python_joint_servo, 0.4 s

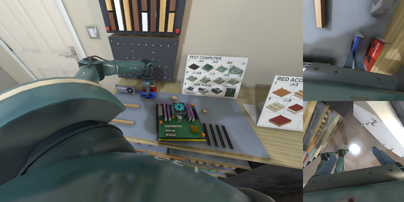R joints 99 83 -94 118 -86 94 -145, 362 -380 216, 0 0 -100, 0 -100 0, 110. L joints 69 68 -82 74 -95 77 -46, 471 496 69, 0 0 -100, 80 60 0, 7. Torso joints 436. Base. Head 46 44. Camera 86 59 548, 50 51 -70, 72 -69 0
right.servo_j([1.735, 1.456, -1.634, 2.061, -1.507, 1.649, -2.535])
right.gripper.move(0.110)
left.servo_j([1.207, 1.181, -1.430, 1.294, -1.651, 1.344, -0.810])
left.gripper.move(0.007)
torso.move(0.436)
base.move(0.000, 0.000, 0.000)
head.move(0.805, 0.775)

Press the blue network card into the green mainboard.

left.servo_j([1.262, 1.222, -1.403, 1.388, -1.653, 1.432, -0.759])
left.gripper.move(0.000)
head.move(0.802, 0.775)
